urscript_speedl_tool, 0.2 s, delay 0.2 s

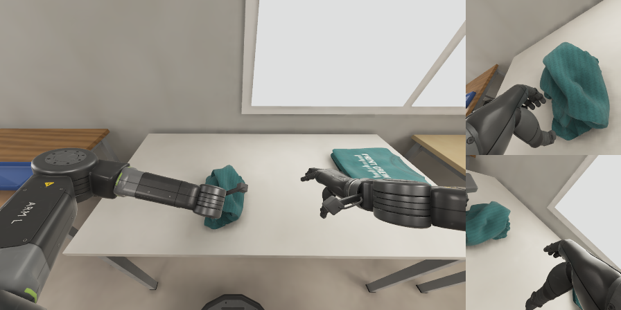R 244 413 290, -4 98 18, -17 -18 97, 96, tips 15 -12 123, 21 106 124, 4 106 125, -13 107 122, -28 104 102. L -87 537 325, 0 100 0, 43 0 -90, 60, tips 15 -9 124, 21 -84 125, 4 -84 125, -13 -85 121, -28 -87 110. Base. Head 0 40. Camera 1432, 0 66 75, 100 0 0

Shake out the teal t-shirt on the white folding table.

speedl(in_tool([0.000, 0.000, 0.000, 0.00, 0.00, 0.00]), a=5) # right
rq_move(0) # right
set_thumb([0.000, 0.000, 0.000]) # right
set_index([0.000, 0.000, 0.000]) # right
set_middle([0.000, 0.000, 0.000]) # right
set_ring([0.000, 0.000, 0.000]) # right
set_little([0.000, 0.000, 0.000]) # right
speedl(in_tool([0.024, 0.000, 0.120, -0.02, -0.01, -0.16]), a=5) # left
rq_move(96) # left
set_thumb([0.000, 0.000, 0.000]) # left
set_index([0.000, 0.000, 0.000]) # left
set_middle([0.000, 0.000, 0.000]) # left
set_ring([0.000, 0.000, 0.000]) # left
set_little([0.000, 0.000, 0.000]) # left
set_base([0.000, 0.000, 0.00])
set_head([0.00, 0.00])
